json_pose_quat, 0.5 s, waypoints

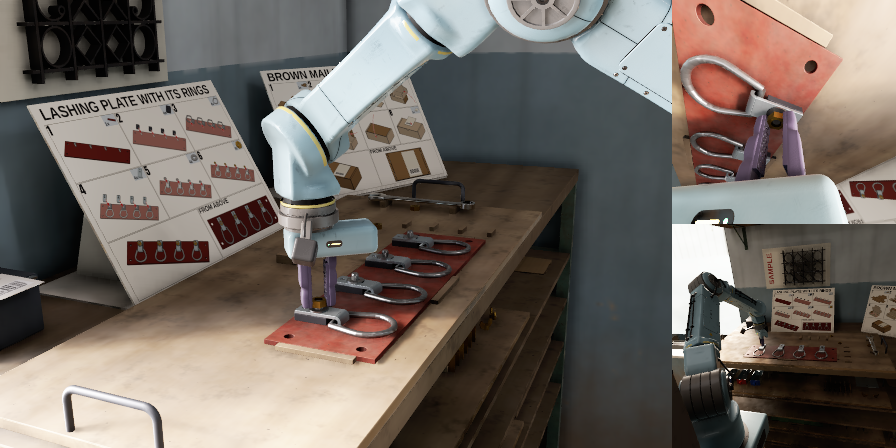R 640 70 869, -1 -1 -100, 80 60 -1, 16. Base. Camera 256 816 1187, 41 -87 -26, -91 -42 -2
{"arm": {"position": [0.640, 0.070, 0.869], "rotation": [0.001, -0.449, -0.894, 0.006], "gripper": 0.016}, "base": [0.000, 0.000, 0.000]}

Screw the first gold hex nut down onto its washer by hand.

{"arm": {"position": [0.641, 0.060, 0.869], "rotation": [-0.004, -0.854, -0.521, 0.004], "gripper": 0.000}}
